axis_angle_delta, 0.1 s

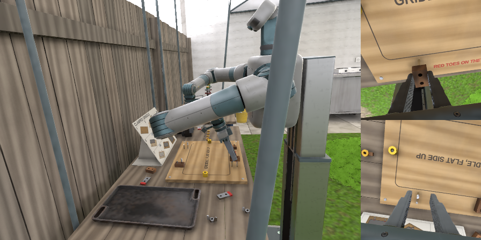R 447 -297 934, 0 0 -100, 0 100 0, 42. L 199 -63 858, -38 0 -93, 0 -100 0, 31. Base. Camera 253 1014 1372, 19 -94 -27, -98 -18 -8

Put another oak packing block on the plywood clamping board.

right position: 0.0 0.0 0.0
left position: 0.0 0.0 -0.7; rotation: -0.03 0.86 0.50 0.1; gripper: 2.3
base: 0.0 0.0 0.0
